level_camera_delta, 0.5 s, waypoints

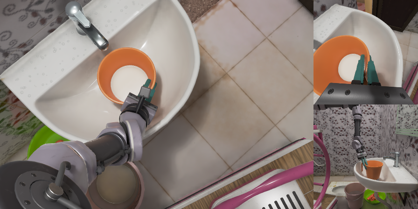R -15 848 178, 23 71 67, 89 13 -45, 7. Camera 1547, 0 99 14, 100 0 0

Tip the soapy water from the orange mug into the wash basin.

R513482524498485471493
